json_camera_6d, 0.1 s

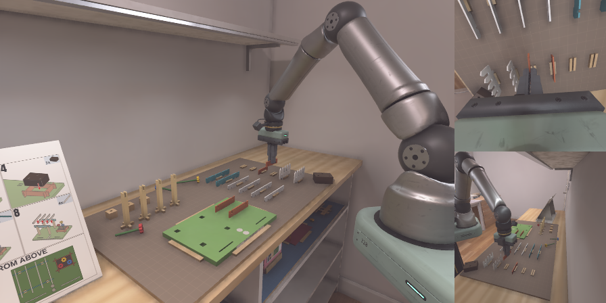R 174 33 1063, 0 96 27, -70 -20 69, 2. Base. Camera 1202, 0 -96 -27
{"arm": {"position": [0.174, 0.033, 1.063], "rotation": [-0.713, 0.192, -0.674, -0.701, -0.197, 0.686], "gripper": 0.002}, "base": [0.000, 0.000, 0.000]}

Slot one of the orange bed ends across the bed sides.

{"arm": {"position": [0.145, 0.035, 1.014], "rotation": [-0.849, 0.144, -0.508, -0.528, -0.234, 0.816], "gripper": 0.000}, "base": [0.000, 0.000, 0.000]}
